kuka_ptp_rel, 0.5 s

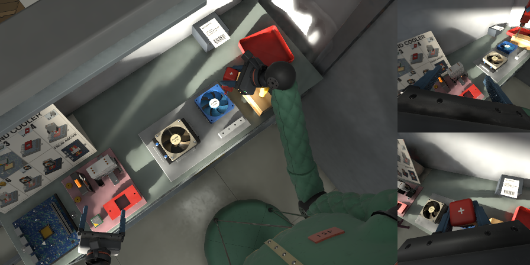R joints 3 -4 1 128 24 -92 149, 659 -138 1088, 58 44 -68, 61 -79 0, 42. L joints -31 18 31 139 64 -61 126, 465 413 1097, 79 -39 -47, -56 -77 -32, 99. Torso joints 920. Base. Camera 330 166 2135, 19 -12 -97, -50 -87 0

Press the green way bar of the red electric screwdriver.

R: PTP_REL {A1 2.22, A2 0.70, A3 -6.28, A4 -2.87, A5 8.90, A6 -4.87, A7 -8.05}
R: GRIP(31.5)
L: PTP_REL {A1 8.42, A2 4.29, A3 -12.39, A4 -7.81, A5 11.71, A6 -3.74, A7 -5.05}
L: GRIP(91.0)
